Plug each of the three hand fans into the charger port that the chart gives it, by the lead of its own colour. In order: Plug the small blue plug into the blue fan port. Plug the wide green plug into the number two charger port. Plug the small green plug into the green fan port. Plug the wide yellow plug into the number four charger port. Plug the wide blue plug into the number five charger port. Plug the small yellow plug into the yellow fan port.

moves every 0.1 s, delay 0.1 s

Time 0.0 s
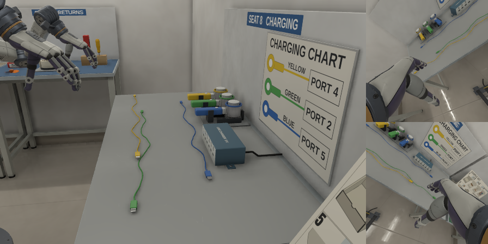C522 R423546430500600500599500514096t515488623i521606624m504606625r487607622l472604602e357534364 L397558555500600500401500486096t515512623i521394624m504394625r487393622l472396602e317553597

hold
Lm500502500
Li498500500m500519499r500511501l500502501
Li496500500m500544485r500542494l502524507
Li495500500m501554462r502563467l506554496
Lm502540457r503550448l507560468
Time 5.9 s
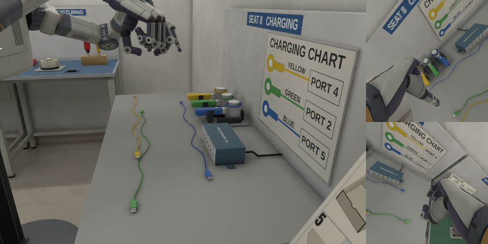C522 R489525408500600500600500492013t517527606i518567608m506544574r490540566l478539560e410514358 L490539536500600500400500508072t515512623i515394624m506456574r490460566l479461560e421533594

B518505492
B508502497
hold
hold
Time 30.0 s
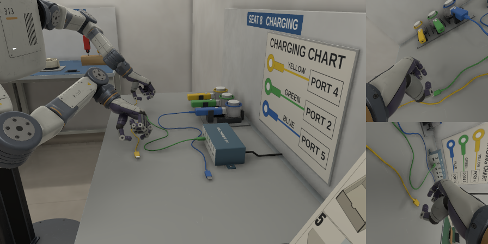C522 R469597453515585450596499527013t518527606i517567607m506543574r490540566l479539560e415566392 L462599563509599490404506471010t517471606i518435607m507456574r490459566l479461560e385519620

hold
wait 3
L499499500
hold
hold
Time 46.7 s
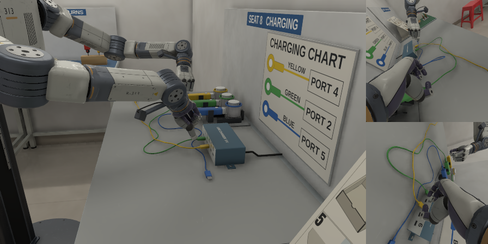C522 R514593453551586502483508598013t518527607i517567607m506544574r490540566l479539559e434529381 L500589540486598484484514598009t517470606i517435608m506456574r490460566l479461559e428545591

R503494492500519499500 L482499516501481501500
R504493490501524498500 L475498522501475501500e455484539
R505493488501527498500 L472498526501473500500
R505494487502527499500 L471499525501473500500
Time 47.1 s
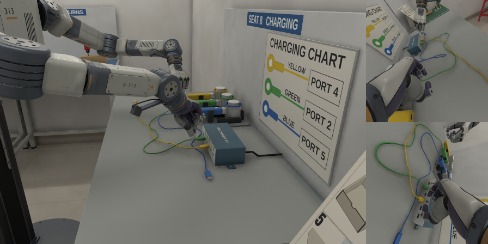C522 R516591450551585489509508599013t518527607i517567607m506544574r490540566l479539559e433524378 L493589546490598483458511590009t517470607i517435608m506456574r490460566l479461559e414542603

R506496486502527498500 L472501524501473501500
R506498485501527498500 L473502523501473501500
R507499485501527498500 L473502524502473501500
R507499485501527498500 L473502524502474501500
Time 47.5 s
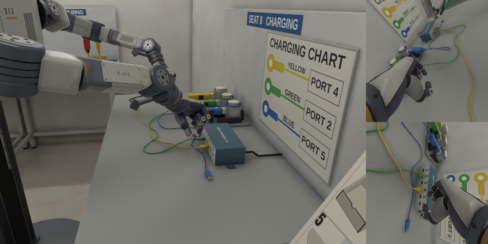C522 R517589443545585471547505588013t518527607i517567607m506544574r490540566l479539559e432524377 L481589557496598482426509567009t517470607i517435608m506456574r490460566l479461559e395525617

R505501488501523498500 L477502520501478500500
R504502491501519499500 L482503515500481500500
R504502492501517499500 L484503514500483501500
R504502491500516499500e504504508 L483503514500484501500e490481500
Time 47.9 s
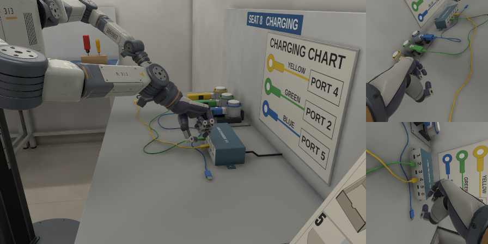C522 R519589437535585460574502567013t518527607i517567607m506544574r490540566l479539559e432529379 L472590566502599484408508538009t517470607i517435608m506456574r490460566l479461559e388503621

R503503491500517499500e505503509 L482503515501483501500
R503502491500518499500 L483503515501482500500
R504504490501520499500 L480505518501480500500
R505506489501523499500 L476506521501476501500
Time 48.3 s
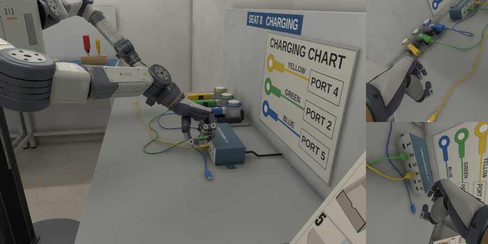C522 R520590433524585453588501547013t518527607i517567607m506544574r490540566l479539559e434531383 L464591572504599486401506515009t517470607i517435608m506456574r490460566l479461559e383497621

R505508488500523499500 L474507523501476501500
R505509489500518499500 L474508523501481500500
R505510490500512499500 L476510521501488500500
R503510491 L478511518
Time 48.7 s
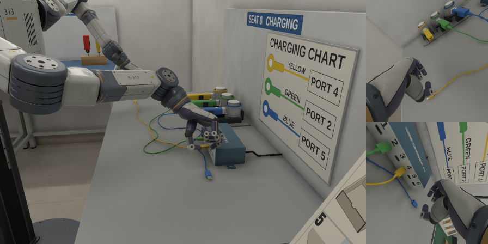C522 R522593428510585449599499517013t518527607i517567607m506544574r490540566l479539559e436535390 L454594582508599489402506483009t517470607i517435608m506456574r490460566l479461559e376493620

R502509494 L484511514
R501506496 L489508510
R501503499 L495505505
L498503502
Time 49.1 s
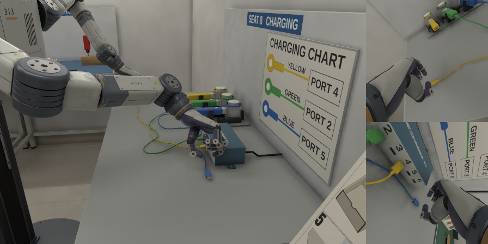C522 R523597425508585448599498512013t518527607i517567607m506544574r490540566l479539559e436537391 L446598588508599490402506479009t517470607i517435608m506456574r490460566l479461559e373491620

hold
hold
hold
L500500500500499500500
R500501500 L500500499
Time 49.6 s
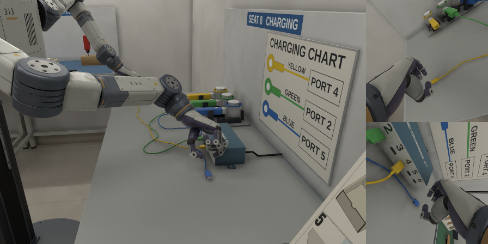C522 R523597425508585448599498513013t518527607i517567607m506544574r490540566l479539559e436537391 L446599588508599490402506479009t517470607i517435608m506456574r490460566l479461559e373491620

R500504500 L501503496
R500509500 L503507493
R500515499 L505512489
R500520499501500500500e499505504 L506516487
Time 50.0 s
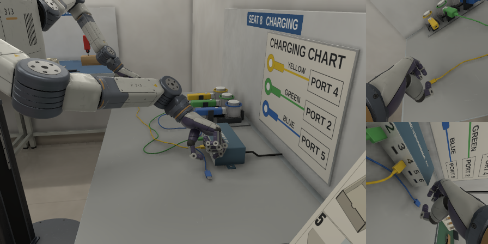C522 R523599425508585448599498513013t518527607i517567607m506544574r490540566l479539559e436538391 L446600587508599490403506478009t517470607i517435608m506456574r490460566l479461559e374493620

R500519500 L505517489
R500516500 L503516493500499500500
R499512501 L501512497
R498511502 L500508499
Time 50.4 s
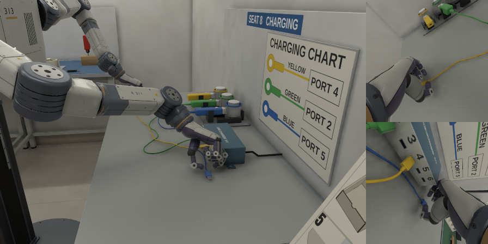C522 R523605424509586449599497512013t518527607i517567607m506544574r490540566l479539559e435540393 L448607582508599490403506478009t517470607i517435608m506456574r490460566l479461559e380500621

R498510503i500500501 L501505499
R498510503
hold
Ri500499500
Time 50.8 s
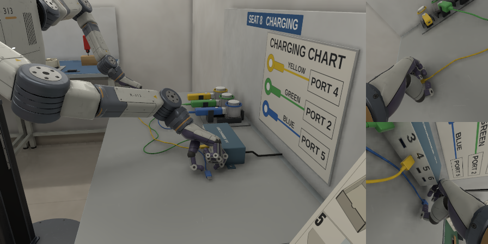C522 R524606424510586451599496512014t518527607i517568608m506544574r490540566l479539559e435541393 L448609582508599490403506477009t517470606i517435608m506456574r490460566l479461559e381502621

hold
R498507503i500498499 L502501501
R498506504
R498505504 L501502501
R498504504t500505500i501494500 Lt500495500i501505500
Ri501495500 L501502501
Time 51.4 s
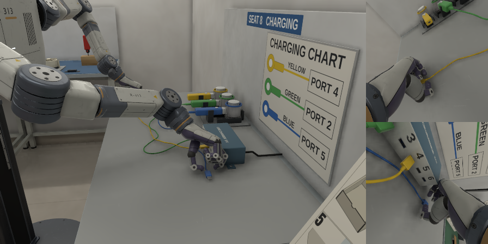C522 R523606424509587451599496511014t518527607i517567608m506544574r490540566l479539559e435541393 L448609582508599490403506477009t517470606i517435608m506456574r490460566l479461559e381502621

R498504504i501495500 Li501505500
Ri501495500 Li500505500
R498504504t500501500i501495500 Li500505500
Rt500502500i501495500 Lt500498500i500505500
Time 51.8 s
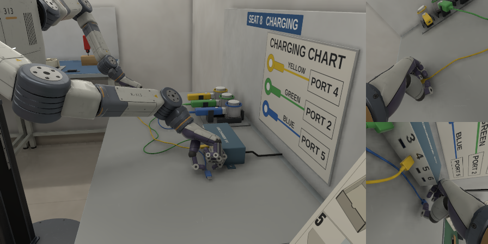C522 R523606424508586450599497511006t518532607i518563608m506544574r490540566l479539559e435540393 L448609582508599490403506477002t517466606i518441608m506456574r490460566l479461559e381502621

Rt500503500i501494500 Lt500497500i501505500
R498503505t500503500i501494500 Lt500497500i501505499
Rt500503500i501494500 Lt500497500
Rt500503500i501494499 Lt500502500i500501499
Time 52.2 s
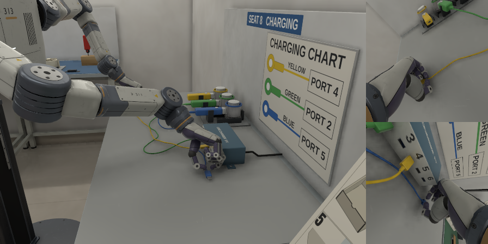C522 R524606424508586450599497511001t518535607i518557609m506544574r490540566l479539559e435540393 L448610582508599490403506477000t518464606i519447608m506457574r490460566l479461559e381502621

L501502501t501497499i501504498m500500499r500500499l500500499
Rt500503500 Lm500500498r500500498
Lt500497499l500500498
Rt500504499 L500502500t500497499m500500498r500500498
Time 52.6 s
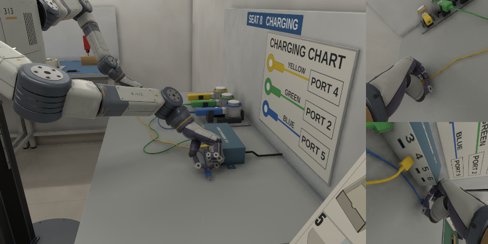C522 R524606424508586450599497511000t518538607i519553608m506544574r490540566l479539559e435540393 L448610582508599490403506477000t518463606i520448608m506456573r490460565l479461559e381502621

Rt500505499 Li500504498
Rt500502498i500497498r500500499
Rt501506496i502492495m500500498r500500497l500500498
Rt500502498i501495498m500500497l501500497 Lt501497499
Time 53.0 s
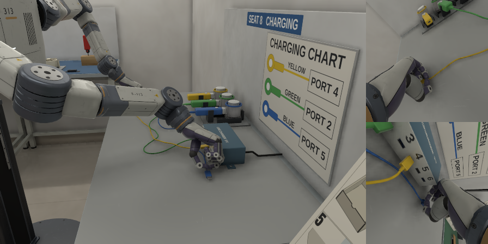C522 R524606424508586450599497511000t518541607i519553608m506544574r490540566l479539559e435540393 L448610582508599490403506477000t517463606i520449608m506456571r490460563l478461557e381502621

R497504505t500501499i500497499m500500497r500500497
R500500501500500500500m500500497r500500497l500500498
Rm500500497l500501498
R501500500r500501498
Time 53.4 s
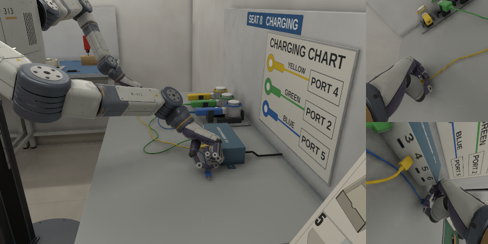C522 R524605424507587451599497510000t517540606i520551608m507544570r490540562l479539556e435540393 L448610582508599490403506477000t517463605i519449608m506457571r490460563l478461557e381502621

hold
Rt500501499i500498499 L500502501
Ri500499499
Rt500497500i499504500m500500502r500500502l500500501
Rt500491502i498512500m500501503r500499504l500500503
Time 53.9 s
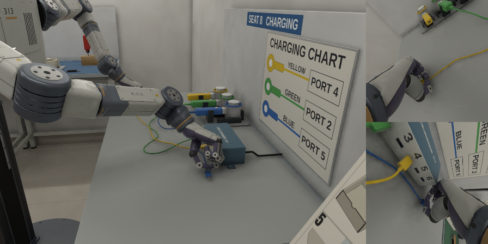C522 R524605424508586450599497510000t517539606i519551608m507544568r490541561l479540555e435540393 L448610582508599490403506477000t518463605i519449608m506457571r490460563l478461557e381502621

Rt500489501i498515500m500501504r500499505
Rt500490500i498513500m500500502r500499503
Ri499506500m500500502r500500502l500500502
Rm500499502
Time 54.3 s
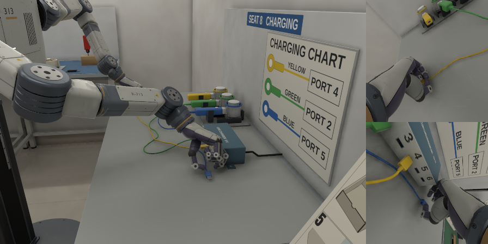C522 R524605424508586450599497510013t517528606i517567608m507544572r490540565l479540558e435540393 L448610582508599490403506477000t518463605i519449608m506457571r490460563l478461557e381502621

Ri500499500l500499501
R500499501499499500500
R498498504498498500500
R496494506498497501500
R496487505498498501500
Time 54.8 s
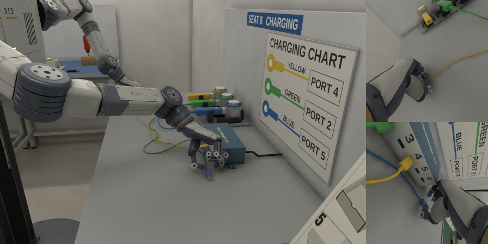C522 R523605424508586449599497512014t517527606i517567608m507543574r490540566l479539559e435540393 L448610582508599490403506477000t518463605i519449608m506457571r490460563l478461557e381502621

R498483505498498501500
R499486503
R499492502499499500500
R499497501
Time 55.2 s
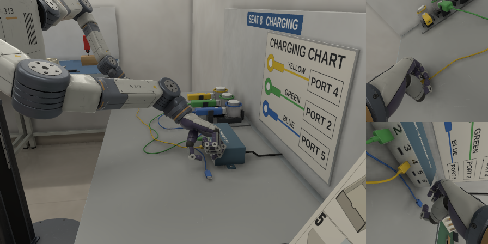C522 R522599426509585447599499515013t517527606i517567608m507543574r490540566l479539559e436538392 L448610582508599490403506477000t518463605i519449608m506457571r490460563l478461557e381502621

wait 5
R501501500
hold
hold
R501504500
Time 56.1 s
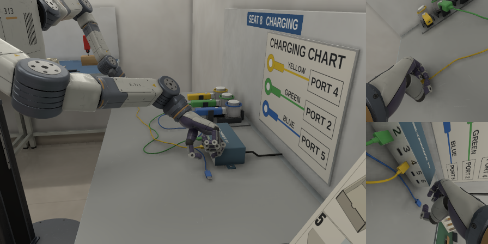C522 R522598426509584447599499515013t517527606i517567608m507543574r490540566l479539559e436537391 L448610582508599490403506477000t518463605i519449608m506457571r490460563l478461557e381502621

R502508498501501500500
R503514497501502500500
R503517497501502500500
R502517499
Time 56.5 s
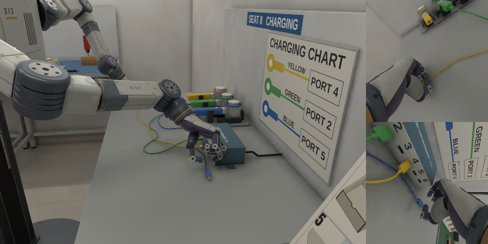C522 R523602425508585448599499514013t517527606i517567608m507543574r490540566l479539559e435539392 L448610582508599490403506477000t518463605i519449608m506457571r490460563l478461557e381502621

R501515499501501500500
R499513501
R499512502
hold
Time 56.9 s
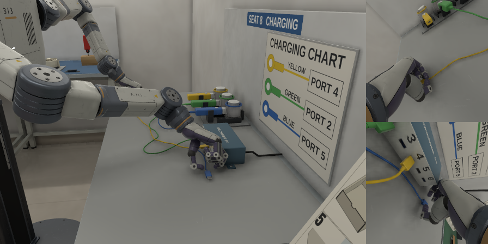C522 R524606424508586450599497511014t517527606i517568608m507543574r490540566l479539559e435541394 L448610582508599490403506477000t518463605i519449608m506457571r490460563l478461557e382502621

R498510502
R498510503i500499500
hold
R498509503
R498507503i500498500
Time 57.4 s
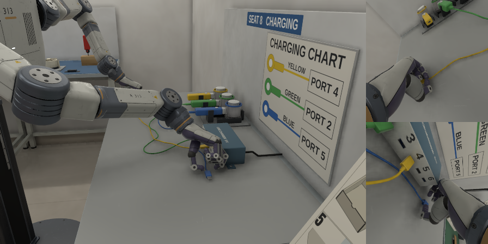C522 R524606424509587451599496511014t517527606i517568608m507543574r490540566l479539559e434542393 L448610582508599490403506477000t518463605i519449608m506457571r490460563l478461557e382502621

R498505503t500505500i501494500
Ri501495500
R498504503i501495500
Ri501495500
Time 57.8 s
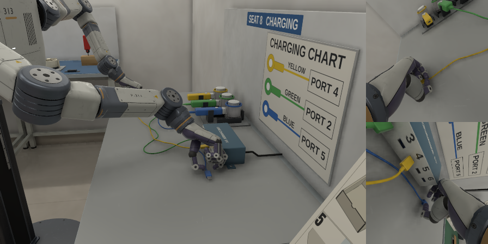C522 R524606424508587451599497511008t517531606i518564608m507543574r490540566l479539559e435542393 L448610582508599490403506477000t518463605i519449608m506457571r490460563l478461557e381502621

R498504504t500501500i501495500
R498503504t500502500i501494499
Rt500503500i501494499
Rt500503500i501495500
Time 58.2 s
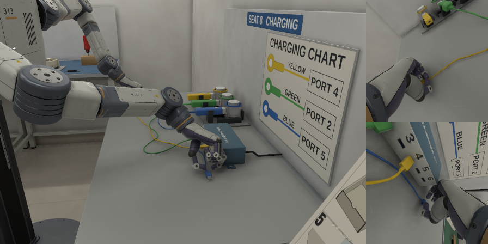C522 R524606424508586450599497511003t517533606i518559608m507543574r490540566l479539559e435541393 L448610582508599490403506477000t518463605i519449608m506457571r490460563l478461557e381502621

R498503504t500503500i501495500
Rt500503500i501495500
R498503504t500503500i501495499
Rt500503500
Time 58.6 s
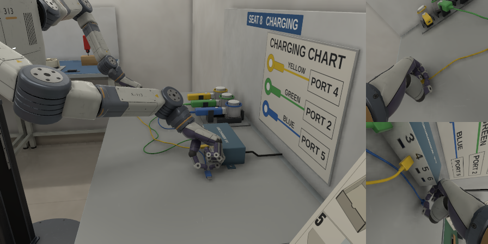C522 R524606424507586450599498511000t517536606i519554608m507543574r490540566l479539559e435541394 L448610582508599490403506477000t518463605i519449608m506457571r490460563l478461557e381502621

R498503504t500503500
Rt500504500
Rt500504500
Rt500501499i500498499
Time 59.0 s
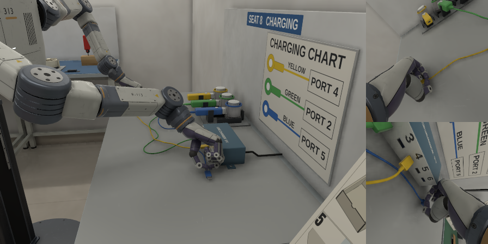C522 R524606424507586450599498510000t517540607i519553608m507543574r490540566l479539559e435541394 L448610582508599490403506477000t518463605i519449608m506457571r490460563l478461557e381502621

Rt500501498i500496498m500500498r500500498l500500499
R500500501500500500500m500500497r500500497l500500498
Rm500500497r500500497l501500497
Rm500500497r500500497
Rt501502499r500501498l500501498
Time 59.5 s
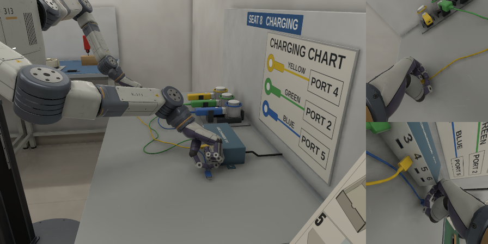C522 R524605424507587451599498510000t517540606i519551607m507543571r490540564l479539557e435541393 L448610582508599490403506477000t518463605i519449608m506457571r490460563l478461557e381502621

R500500500500500500500m500500498
Rr499501499
hold
hold
hold
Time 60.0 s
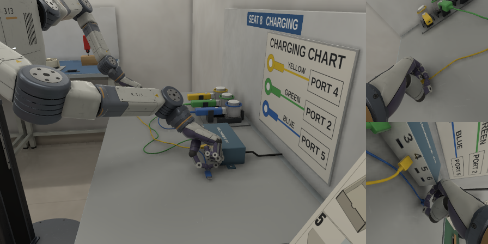C522 R523605424507587451599498510000t518540606i519551607m507543568r490541561l478540555e435541393 L448610582508599490403506477000t518463605i519449608m506457571r490460563l478461557e381502621

Rt500501500i500500499
Rt500495500i499507500m499500502r500500502l500500502
Rt500490501i498514500r500499504l501498503
Rt500488501i498514501m500500502r500499505
Ri499511501m500500502r500500502l501499502
Rm500500502r500500501
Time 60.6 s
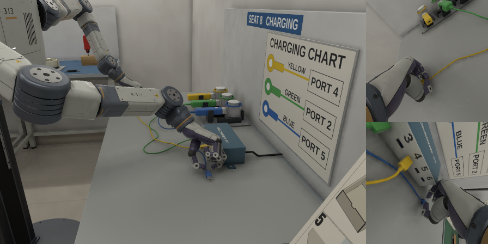C522 R523605424507587451599498510008t518531607i518563608m506543570r490540565l479539558e435541393 L448610582508599490403506477000t518463605i519449608m506457571r490460563l478461557e381502621

Ri500501500m500500503l500501501
hold
R500499502499499500500
R499496504497498500500
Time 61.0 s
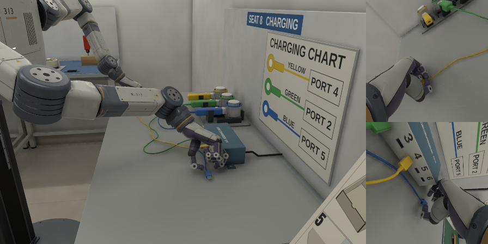C522 R523605424507587450599498510013t518527607i517568608m506543574r490540566l479539559e435541393 L448610582508599490403506477000t518463605i519449608m506457571r490460563l478461557e381502621

R499490504497497500500i500499500
R499483503498498500500
R499483502498499500500
R499489502
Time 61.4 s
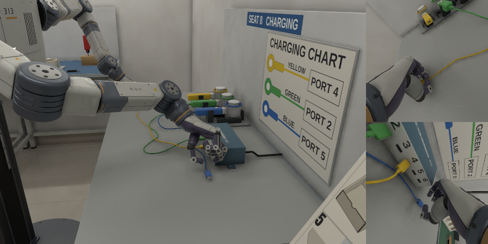C522 R523600425509585448599498513013t518527607i517567608m506543574r490540566l479539559e435540392 L448610582508599490403506477000t518463605i519449608m506457571r490460563l478461557e381502621

R499495502
R500498501
hold
hold
hold
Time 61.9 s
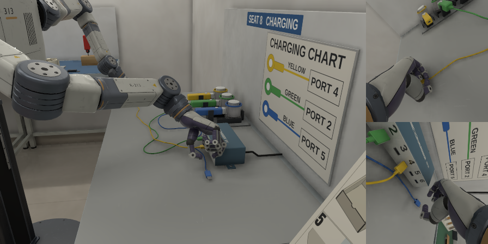C522 R523598426509584447599498513013t518527607i517567608m506543574r490540566l479539559e435538392 L448610582508599490403506477000t518463605i519449608m506457571r490460563l478461557e381502621

R501504499
R501509498
R501515498501500501500
R501518499
R501518499501501500500
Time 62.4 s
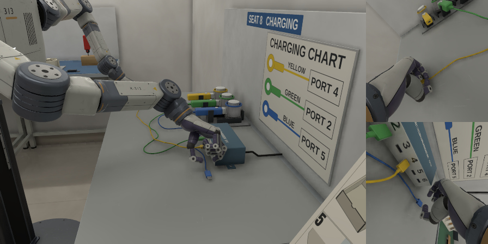C522 R523601425508585447599498513013t518527607i517567608m506543574r490540566l479539559e435540392 L448610582508599490403506477000t518463605i519449608m506457571r490460563l478461557e381502621

R501516500
R500513501
R499512502t500500499
hold
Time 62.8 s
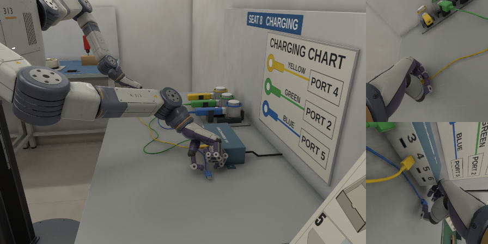C522 R524606424509586449599497512013t518527607i517567608m506543574r490540566l479539559e434542394 L448610582508599490403506477000t518463605i519449608m506457571r490460563l478461557e382502621

hold
Ri500500499
hold
Ri500499499
R498507503i500499500
R498505503t500505500i501495500
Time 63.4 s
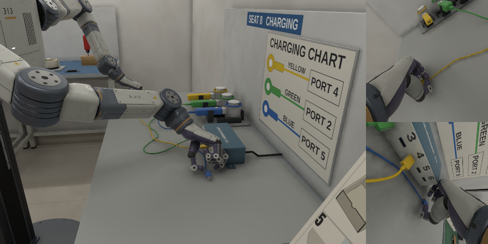C522 R524606424509586450599496511014t518527606i517568607m506543574r490540566l479539559e434543393 L448610582508599490403506477000t518463605i519449608m506457571r490460563l478461557e382502621

R499504503
R499504504
R498504504i501495500
R498503503
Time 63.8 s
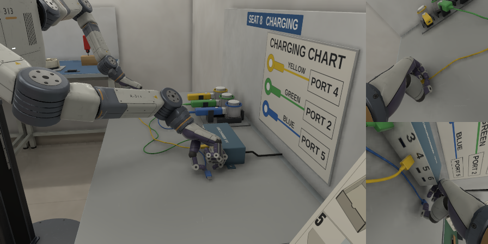C522 R524606424509586450599497511007t518531606i518564607m506543574r490540566l479539559e434542393 L448610582508599490403506477000t518463605i519449608m506457571r490460563l478461557e381502621

Rt500501500i501495500
Rt500502500i501495500
Rt500503500i501495500
R498503504t500503500i500495500
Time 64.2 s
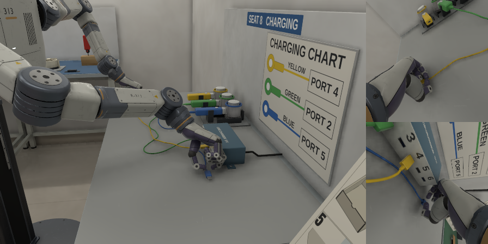C522 R524606424508586449599497511003t518533606i518559608m506543574r490540566l479539559e434542393 L448610582508599490403506477000t518463605i519449608m506457571r490460563l478461557e381502621

Rt500503500i500495500
Rt500503500i501495500
Ri501495499
Rt500503500
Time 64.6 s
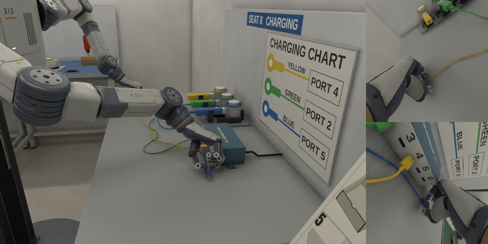C522 R524606424508586449599498511000t518537606i519554609m506543574r490540566l479539559e434542394 L448610582508599490403506477000t518463605i519449608m506457571r490460563l478461557e381502621

R498503504t500503500
Rt500504500
Rt500504500
Rt500501499
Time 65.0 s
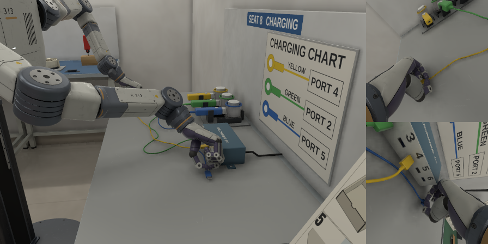C522 R524606424508586449599498511000t518540607i519553608m506543574r490540566l479539559e434542394 L448610582508599490403506477000t518463605i519449608m506457571r490460563l478461557e381502621

Rt500501498i500497498m500500498r500501498l500500498
Rm500500497r500500497
R500500501500500500500m500500497r500500497l501500497
Rm500500497r500500497
Rr500501498l500501498
Rm500500498r500501498
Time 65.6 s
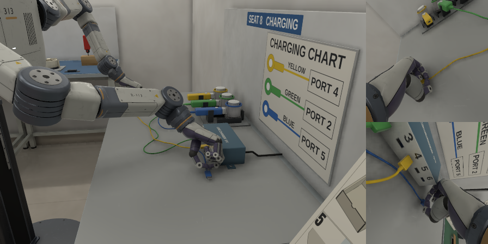C522 R524605424507586450599498510000t517540606i519552607m507543570r490540562l479539556e434542393 L448610582508599490403506477000t518463605i519449608m506457571r490460563l478461557e381502621

hold
R500500500500500500500
Rl501500500
hold
hold
